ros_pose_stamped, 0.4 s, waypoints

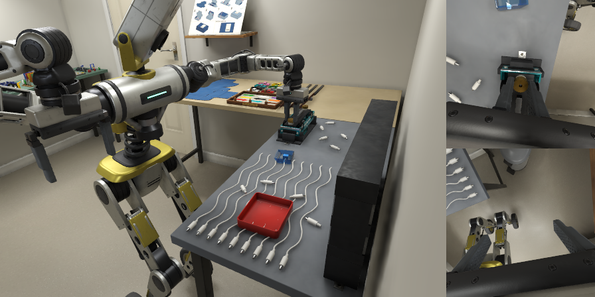R 296 -338 258, 0 0 -100, 0 -100 0, 110. L 347 440 98, 0 0 -100, -100 1 0, 24. Base. Camera 825 -531 510, -59 68 -45, 78 63 -7
right_pose: {position: {x: 0.2965, y: -0.3375, z: 0.2584}, orientation: {x: 1.000, y: 0.000, z: 0.000, w: 0.000}}
right_gripper: {position: 0.1100}
left_pose: {position: {x: 0.3474, y: 0.4397, z: 0.0975}, orientation: {x: -0.704, y: 0.710, z: 0.001, w: 0.002}}
left_gripper: {position: 0.0236}
base: {forward: 0.0000, left: 0.0000, turn_left: 0.000}

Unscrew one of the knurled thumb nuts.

right_pose: {position: {x: 0.2962, y: -0.3376, z: 0.2584}, orientation: {x: 1.000, y: 0.000, z: 0.000, w: 0.000}}
left_pose: {position: {x: 0.3473, y: 0.4397, z: 0.0976}, orientation: {x: -0.943, y: 0.333, z: -0.001, w: 0.002}}
left_gripper: {position: 0.0336}
base: {forward: -0.0001, left: -0.0001, turn_left: 0.000}
